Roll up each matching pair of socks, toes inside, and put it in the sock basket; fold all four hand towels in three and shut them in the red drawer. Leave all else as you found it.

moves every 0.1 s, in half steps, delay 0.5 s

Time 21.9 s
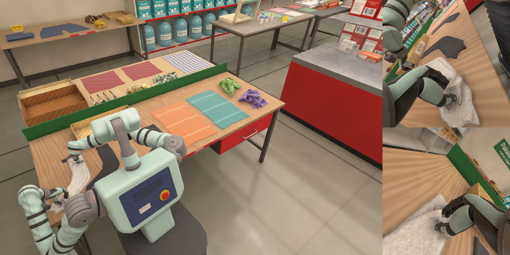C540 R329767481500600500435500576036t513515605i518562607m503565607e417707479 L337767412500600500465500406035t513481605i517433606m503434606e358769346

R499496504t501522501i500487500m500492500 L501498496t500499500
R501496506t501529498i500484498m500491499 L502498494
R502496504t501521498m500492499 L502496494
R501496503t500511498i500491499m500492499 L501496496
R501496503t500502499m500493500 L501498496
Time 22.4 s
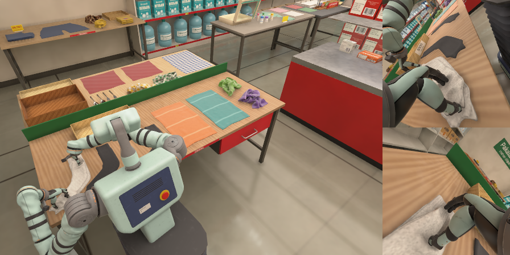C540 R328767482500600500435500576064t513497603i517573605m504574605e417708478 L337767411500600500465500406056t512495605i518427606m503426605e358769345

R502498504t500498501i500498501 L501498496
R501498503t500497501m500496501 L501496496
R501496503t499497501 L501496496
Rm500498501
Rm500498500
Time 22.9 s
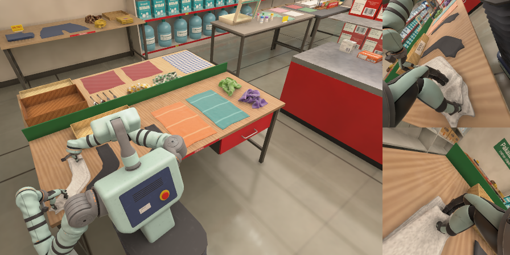C540 R328767484500600500435500576021t514525603i517556604m504562604e416708478 L336767410500600500465500406055t512495605i518427606m503426605e358769344

Rt500498500 L503496499
hold
R504494501 L503494499
R506480499t500496501i500504501m500503501 L503482499e489494505
R507464497t500492501i500511501m500510501 L503468499e477484501
R511450495t500489501i500515501m500514501 L503462499e471476497
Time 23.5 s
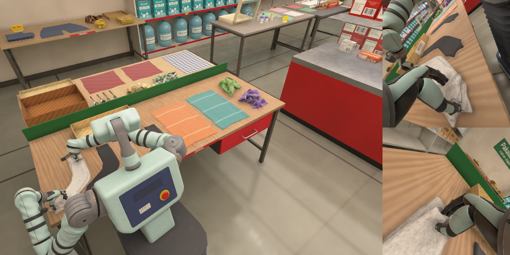C540 R327767484500600500435500576021t513522604i517554604m504556605e416709477 L336767409500600500465500406055t512494605i518427606m503426605e358769343

R518438498t500490500i500513500m500512500 L502462497e470476494
R539432507 L501464496e475478495
R561432520 L501468496
R578438531t500499500 L502474494
R586450537 L502482494
R581470541e567478562 L501488496
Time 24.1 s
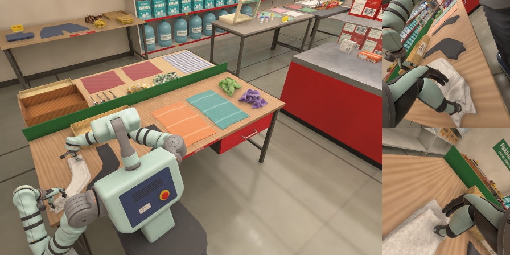C540 R328760484500600500435500576037t513514605i517563606m504564606e417704479 L336761409500600500465500406055t512494605i518427606m503426605e354765342

R573486542e561494553
R569496544
R569498544
R571496545
R571498545
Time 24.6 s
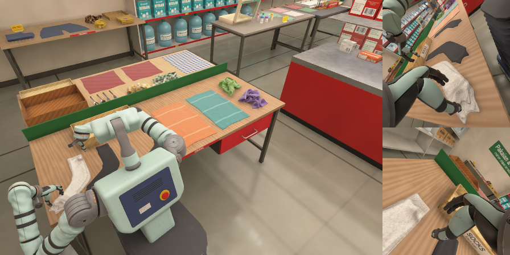C540 R344744490499600501435499576051t513508605i517571605m504571606e430690496 L336755407500600500465500406055t512494605i518427606m503426605e349760340

R572498547 L503496499
R571498548
R570500550
R572500551
R575498550
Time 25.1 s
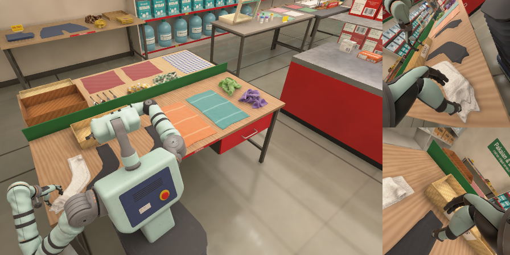C540 R362743502499600500435499576051t513508605i517571605m504571606e448687510 L335754407500600500465500406055t512494605i518427606m503426605e348759339

R575498550
R573500552
R572500554
R574502555
R576502556 L501496498
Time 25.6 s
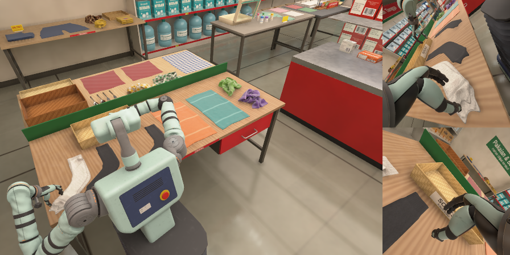C540 R381743516500600500435500576051t513508605i517571605m504571606e469687517 L335754407500600500465500406055t512494605i518427606m503426605e348759339

R577502557
R577502557
R578502560
R578502560
R573504557
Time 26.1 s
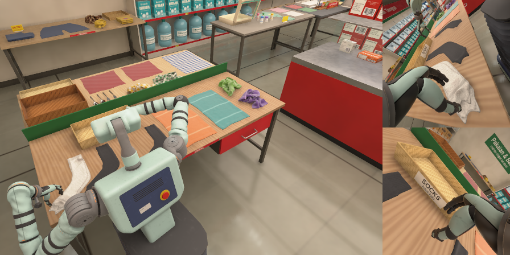C540 R401744531500600500435500576051t513508605i517571605m504571606e491687519 L336754407500600500465500406055t512494605i518427606m503426605e348759339

R563504550
R550502541
R537500527
R520498513
hold
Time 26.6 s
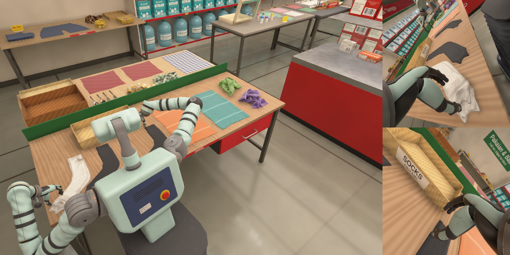C540 R422745548500600500435500576051t513508605i517571605m504571606e510687514 L336754407500600500465500406055t512494605i518427606m503426605e348759339

hold
hold
hold
hold
R498498496
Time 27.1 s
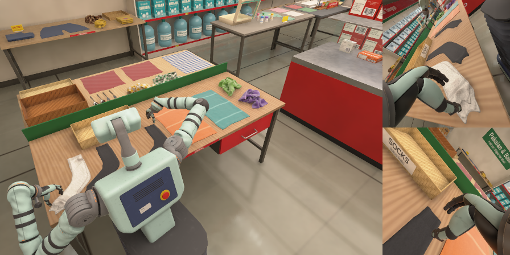C540 R434747558500600500435500576051t513508605i517571605m504571606e517687511 L336754407500600500465500406055t512494605i518427606m503426605e348759339

L499498497
hold
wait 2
L501504498t500496500i500504500m500505500
L503512499
L502520501i500504500m500505500
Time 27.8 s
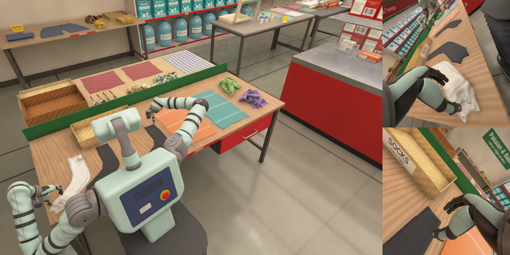C540 R434747557500600500435500576051t513508605i517571605m504571606e516688512 L335754407500600500465500406055t512494605i518427606m503426605e348759339

R501496498 L500528500t501497500m500501500e523524516
L500530500t501488499i500507499m500504499e526528518
L500528500t500499500i500501500m500501500e526524515
L502524501
L502516501
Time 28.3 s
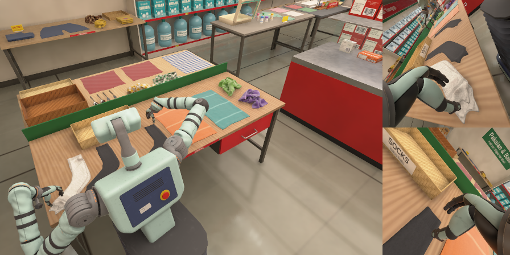C540 R434747557500600500435500576051t513508605i517571605m504571606e516688512 L336756407500600500465500406049t512492605i517430606m503430605e350761339

L501506498m500499500
L501500498
hold
hold
hold
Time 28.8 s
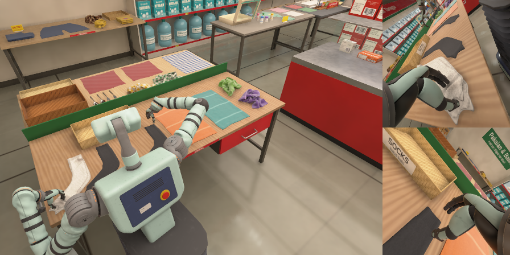C540 R434747557500600500435500576051t513508605i517571605m504571606e516687512 L335764408500600500465500406043t513488605i517433605m503433605e356767342

L501502498
L501508498
L501512498
L501510498
L498506499
L498506499
L499504497
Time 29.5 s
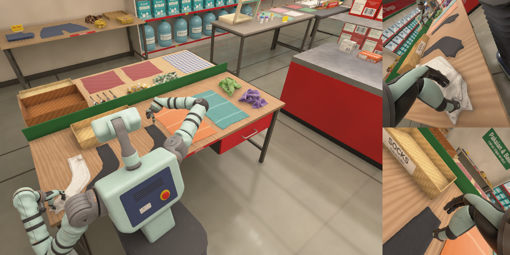C540 R434747557500600500435500576051t513508605i517571605m504571606e516687512 L335765408500600500465500406045t512490605i517432606m503432605e358768343

hold
hold
Li500499500
hold
hold
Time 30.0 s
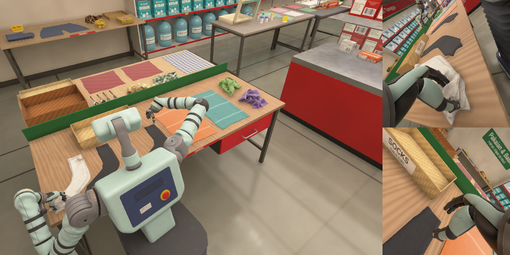C540 R434747557500600500435500576051t513508605i517571605m504571606e516687512 L335768408500600501464501407045t512490605i518433605m503432605e360769344

Lt500495500i500505500m500505501
hold
Lm500505500
L499502497t500495500i500505500m500505500
Lt500495500i500505500m500505500
L499504497i500505500m500505500
Lt500495500i500505500m500505500
Lt500495500i500505500m500505500
Lt500495500i500505500
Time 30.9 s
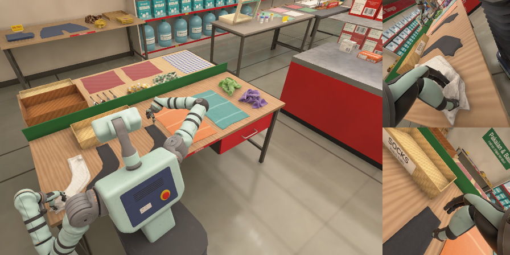C540 R434747557500600500435500576051t513508605i517571605m504571606e516687512 L336767408500600501465501407038t512486605i518435605m503435605e360769344

Lt500494500i500505500m500505500
Li500505500
Lt500494500i500506500m500504501
Lt500494500i500506500m500505501
Lt500494500i500506500m500505500
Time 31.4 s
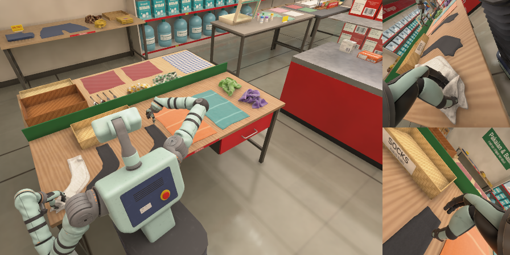C540 R434747557500600500435500576051t513508605i517571605m504571606e516687512 L336767408500600501465501406027t513480605i517440605m503441605e360769344

L498504496t500494500i500506500m500506500
Lt500494500i500506500m500506500
Lt500493500i500507500m500505500
L498502496t500492499i500507499m500506499
L498504496t500491498i500503499m500506499
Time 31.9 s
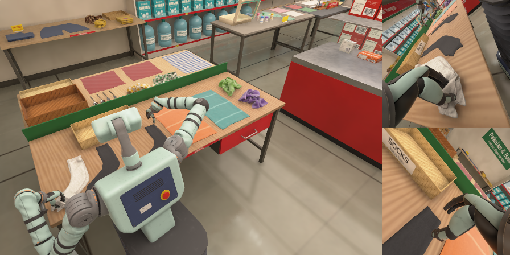C540 R434747557500600500435500576051t513508605i517571605m504571606e516687512 L336767408500600501465501406014t513472605i517446606m503446606e360769343

Lt500495498m500506499
Lt501486496i500508497m500503498
Lt503474490i499516494m501506496
L499502497t505463483i498523490m501510494
L499502497t505461480i498525488m501512494
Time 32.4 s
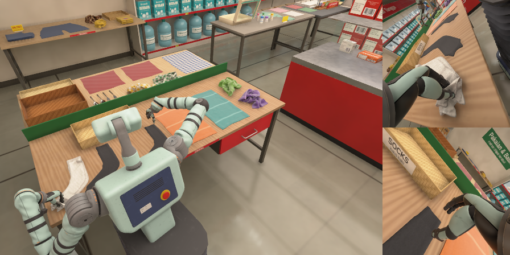C540 R434747557500600500435500576051t513508605i517571605m504571606e516687512 L336767408500600500465500407003t512468606i518452607m503452606e359769343

Lt505461480
hold
hold
hold
hold
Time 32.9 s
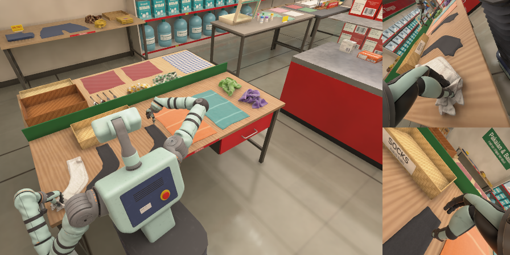C540 R434747557500600500435500576051t513508605i517571605m504571606e516687512 L335767408500600500465500406000t512466606i518453606m504453606e359769343

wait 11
L500498500497500501500
L500490500496500502500
L501480503493500503500
L503472507493500503500
L505470511491500503500
L505472513489500505500
L508474517489500505500
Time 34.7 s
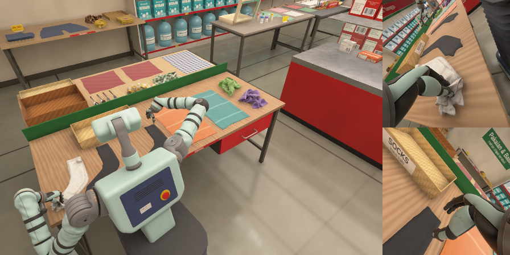C540 R434747557500600500435500576051t513508605i517571605m504571606e516687512 L335767408500600499465499406000t512465606i517453607m504453606e358768343

L509476523487500505500
L511480527485500504500e455464530
L514484529485500504500
L515486532484500506500
L513490531486500507500
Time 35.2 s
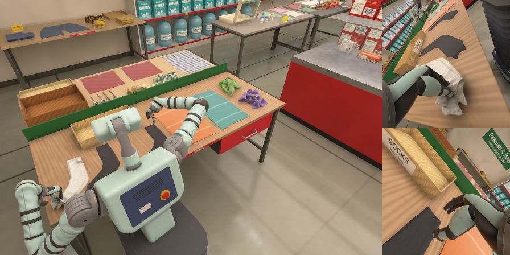C540 R434747557500600500435500576051t513508605i517571605m504571606e516687512 L336761411496600491465490407000t512465606i517453607m504453606e349761342

L514496529486500507500
L514502529484500506500
L513506528484500506500
L511510527484500506500e487484547
L510512524484500506500e490490547
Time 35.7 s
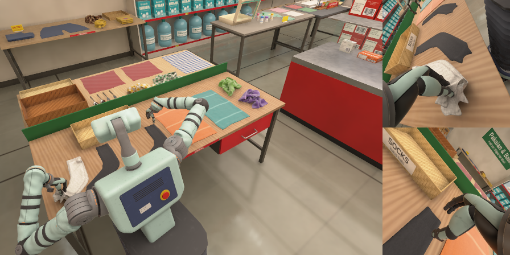C540 R434747557500600500435500576051t513508605i517571605m504571606e516687512 L339756418491597476466474410000t512465606i517453607m504453606e336749349

L511514519486500507500
L509518516486500507500
L507520512487500505500
L504518508491500503500
L502512504495500504500
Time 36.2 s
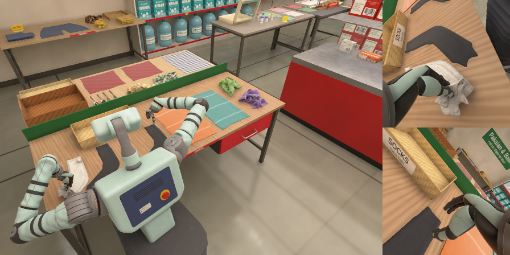C540 R434747557500600500435500576051t513508605i517571605m504571606e517687512 L342758426485590460468457415000t512465606i517453607m504453606e329740360

L502506501
hold
hold
hold
L501496498501500498500t504467483i499522489m500510494
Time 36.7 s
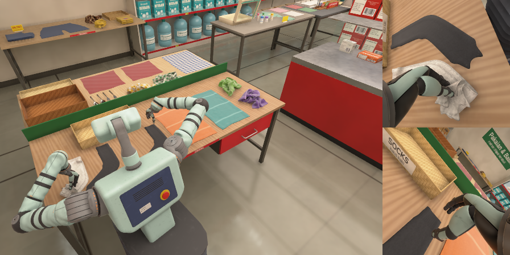C540 R434747557500600500435500576051t513508605i517571605m504571606e517687512 L343763430481583448471444422000t512465606i517453607m504453606e327738369

L501494498t502484493i500507496m500501497
L499494497503500499500t501507499i500493499m499491499
L499496497504500498500t501515499i501486500m500488500
L502496497504500498500t501519498i500487499m499488500
L502496497503500499500t500515499i500491499m500493500
L499494497503500499500t500506500i500498499m500498500
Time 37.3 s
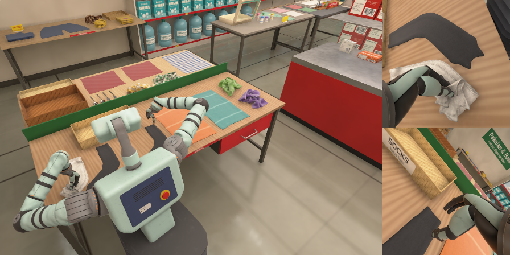C540 R434747557500600500435500576051t513508605i517571605m504571606e517687512 L343764430480583448471444423000t512465606i517453607m504453606e327738369

L498494499503500499500
L501496498
hold
hold
hold
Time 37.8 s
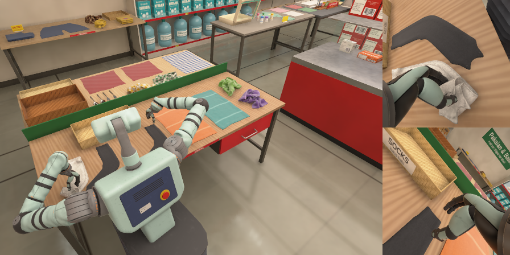C540 R434747557500600500435500576051t513508605i517571605m504571606e517687512 L344764430481584450470446421028t513480604i518440605m503440605e328739368

L499490497504500498500t500505500i500495500m500495500
L499482497509500497500t500508500i500492500m500492500
L501476496516500494500
L501474496520500492500
L499474494521500490500
L497476493523500491500
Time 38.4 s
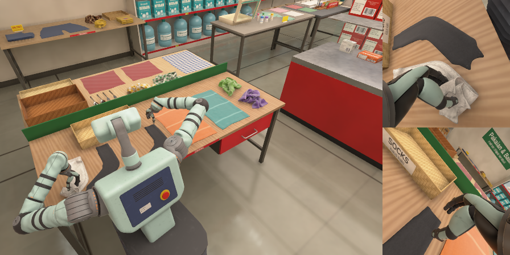C540 R434747557500600500435500576051t513508605i517571605m504571606e517687512 L344763430481585451470447420029t513482605i518440605m504440605e328739368

L498478489523500491500
L496480485524500490500
L493482481524500490500
L493484478523500491500
L491488477522500493500e533540479
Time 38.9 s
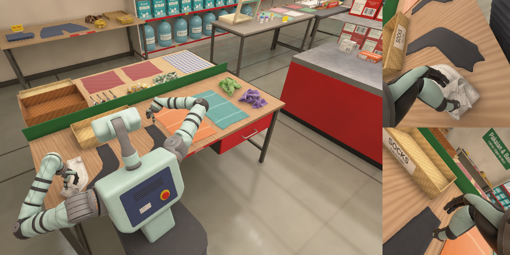C540 R434747557500600500435500576051t513508605i517571605m504571606e517687512 L344758430487593464467462414044t513489605i518432605m503432605e329742363

L491492477519500493500
L495496479514500493500
L496496485511500495500
hold
hold
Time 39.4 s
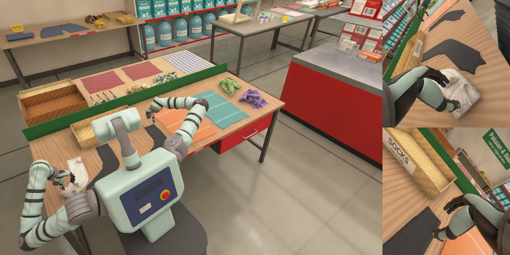C540 R434747557500600500435500576051t513508605i517571605m504571606e517687512 L342753427495599487465486407045t513489605i518432605m503432605e336751355

L501498498
hold
Lt500502500i500498500m500498500
L499502497504500498500
L499508497508500498500
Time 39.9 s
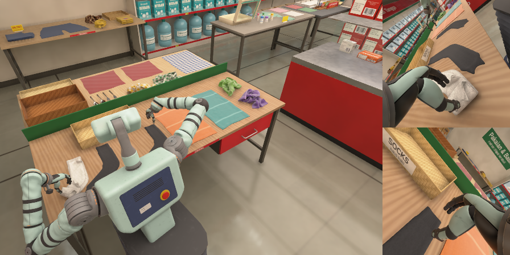C540 R434747557500600500435500576051t513508605i517571605m504571606e517687512 L341752423500600500464500407045t513489605i518432605m503432605e342757351

L498514496512500496500
L497518493513500495500
L497524493516500494500e553546511
L498526496517500492500
L499526497513500495500
L501526498508500498500
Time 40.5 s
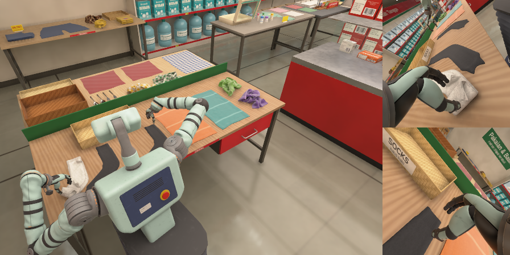C540 R434747557500600500435500576051t513508605i517571605m504571606e516687512 L341754423501600503464503407048t513491605i518431605m503430605e344760350

L500524500
L502520501
L502516501
L502510501
hold
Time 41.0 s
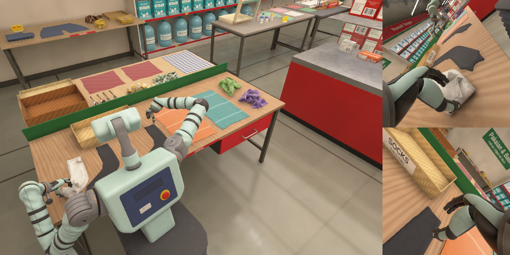C540 R434747557500600500435500576051t513508605i517571605m504571606e516687512 L340761423507598517465518408048t513491605i518430605m503430605e358771352

hold
hold
L503498499t500495500i500505500m500505500
L503498502e504504512
Lt500495500i500505500m500505500
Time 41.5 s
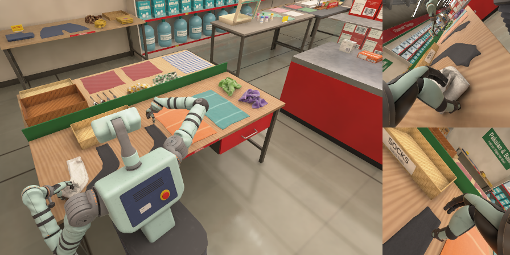C540 R434747557500600500435500576051t513508605i517571605m504571606e516687512 L340766423507598518465520408048t513491605i518430605m503430605e363774353

L501498503t500495500i500505500m500505500
L502498504i500505500m500505500
L503498502t500496500m500505500
L502498501t500496500i500504500m500505500
L502498501t500495500i500504500m500505500
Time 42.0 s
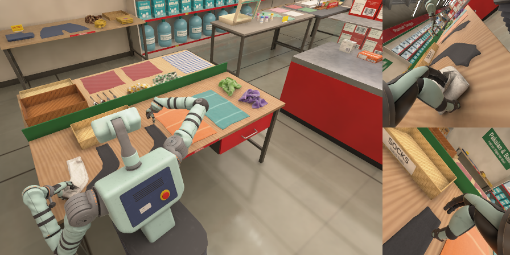C540 R434747557500600500435500576051t513508605i517571605m504571606e516687512 L340767424507598518465520408042t513488605i518434605m503433605e364774354

L502498504t500495500m500505500
Lt500495500i500504500m500505500
L503498502t500495500i500504501m500505500
L503498502t500495500m500505500
L502498504t500495500i500505500m500506500
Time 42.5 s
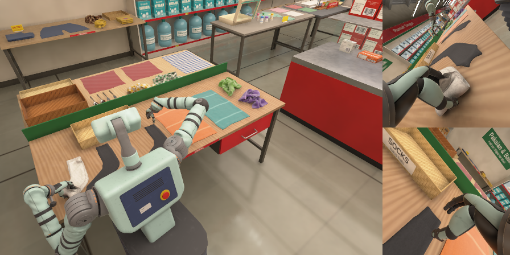C540 R434747557500600500435500576051t513508605i517571605m504571606e516687512 L341767425507598518465520408031t513483605i518440605m504440605e364775355

Lt500494500i500507500m500506500
L502498501t500493499i500507499m500506499
L503498502t500492499i500507499m500507499
L503498502t500492499i500508499m500507499
L502500501t500497499
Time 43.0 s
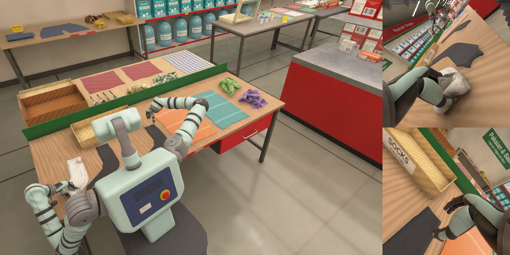C540 R434747557500600500435500576051t513508605i517571605m504571606e516687512 L341767426507598518465520408019t513477605i518445606m504447606e364775356

L502500501i500507499m500502499
Lt501489497i499506498m500504498
Lt502475492i498513494m501508496
L499500497t504465485i498520490m501511494
Lt505464482i498522488m501512493
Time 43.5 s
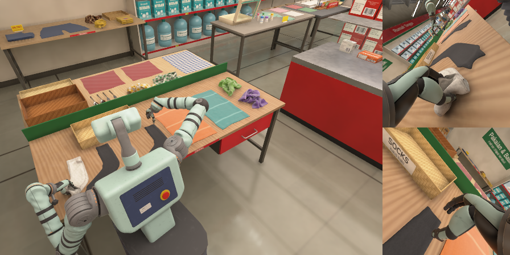C540 R434747557500600500435500576051t513508605i517571605m504571606e516687512 L342767427507598518465520408010t513474606i518451606m503453606e364775357

hold
Lm500512494
hold
hold
Lt505465482
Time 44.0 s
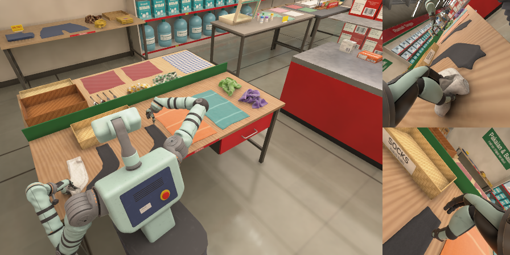C540 R434747557500600500435500576051t513508605i517571605m504571606e516687512 L342767428507598518465520408006t512473605i517454606m504454606e364775357

Lm502513493
hold
L500494500497500501500
L500488500493500503500m503512494
L502484501487500505500
L503480502484500506500e458474505
L504476505483500508500
